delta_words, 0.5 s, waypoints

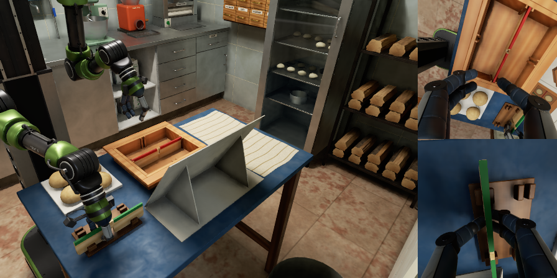R -287 699 555, -9 99 8, -71 -12 70, 0, tips 0 -9 144, 12 8 146, -12 8 146. L -257 523 961, 0 100 0, 88 0 -47, 32, tips 0 25 146, 12 -24 146, -12 -24 146. Base. Camera 731, 2 54 84, 100 -3 0

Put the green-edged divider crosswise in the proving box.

R left 16 up 73 near 12 cw 7 open 1t500527482i500476487m500477488 L right 0 tipaway 0 close 1t500500500i500500501m500500501 B500500500
